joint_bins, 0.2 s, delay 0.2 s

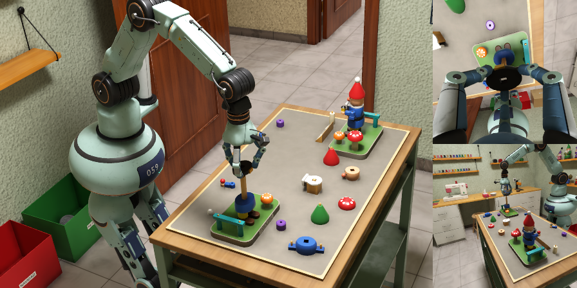R joints 14 28 87 2 60 120, 523 -133 216, 0 0 -100, -71 -71 0, 53, tips 0 -33 146, 30 17 146, -31 17 146. Torso joints 306. Base. Camera 1229 -1314 1126, -47 71 -52, 86 51 -9

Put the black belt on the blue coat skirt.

128 129 131 128 124 128 68 128 128 128 128 128 128 128 128 128 128 128 128 128
